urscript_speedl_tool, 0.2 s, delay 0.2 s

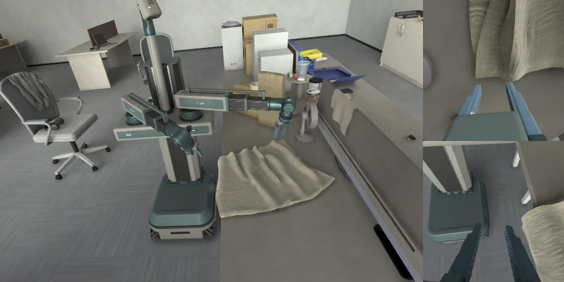R -161 770 1114, 14 82 56, 97 0 -25, 37. L 312 800 1275, -12 94 31, -93 0 -37, 40. Camera 848, -6 53 85, 99 10 0

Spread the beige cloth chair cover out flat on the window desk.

speedl(in_tool([0.000, 0.000, 0.000, 0.00, 0.00, 0.00]), a=5) # right
rq_move(137) # right
speedl(in_tool([-0.002, 0.000, 0.018, -0.02, 0.54, -0.03]), a=5) # left
rq_move(128) # left
